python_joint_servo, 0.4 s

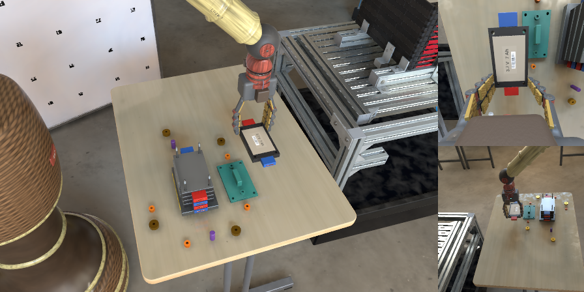R joints 0 49 26 58 0 47 84, 761 3 797, -1 0 -100, -100 -10 1, 79. Torso joints 238. Camera 512 -713 1538, 14 66 -74, 98 -20 1
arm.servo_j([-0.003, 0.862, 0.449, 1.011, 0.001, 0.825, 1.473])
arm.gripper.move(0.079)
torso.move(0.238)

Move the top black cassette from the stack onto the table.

arm.servo_j([-0.008, 0.993, 0.443, 0.923, 0.005, 0.769, 1.468])
arm.gripper.move(0.069)
